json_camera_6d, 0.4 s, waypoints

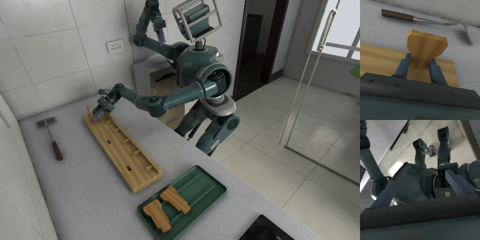R -104 -457 1196, 25 94 25, -18 -21 96, 110. L -473 -17 1108, -68 72 -13, -60 -45 66, 41. Base. Camera 1057, -3 -81 -58
{"right": {"position": [-0.104, -0.457, 1.196], "rotation": [-0.951, 0.286, -0.119, -0.182, -0.208, 0.961], "gripper": 0.110}, "left": {"position": [-0.473, -0.017, 1.108], "rotation": [-0.419, -0.525, -0.741, -0.600, -0.452, 0.660], "gripper": 0.041}, "base": [0.000, 0.000, 0.000]}

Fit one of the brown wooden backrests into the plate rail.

{"right": {"position": [-0.103, -0.457, 1.196], "rotation": [-0.951, 0.285, -0.119, -0.183, -0.208, 0.961], "gripper": 0.110}, "left": {"position": [-0.473, -0.017, 1.108], "rotation": [-0.427, -0.520, -0.740, -0.600, -0.449, 0.662], "gripper": 0.070}, "base": [0.000, 0.000, 0.000]}
